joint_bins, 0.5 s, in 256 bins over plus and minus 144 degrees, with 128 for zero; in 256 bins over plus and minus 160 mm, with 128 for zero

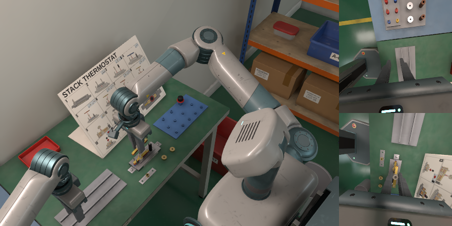R joints 109 11 -98 106 -73 87 -5, 497 19 84, 1 -10 -99, 99 12 -1, 18. L joints 112 66 -92 131 109 -98 -14, 423 326 117, -1 0 -100, 99 15 -1, 33. Torso joints 554. Base. Camera -79 407 1026, 49 -46 -74, -69 -72 -1

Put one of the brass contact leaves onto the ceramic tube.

127 128 127 129 126 127 129 19 128 128 128 128 128 128 128 65 128 128 128 128
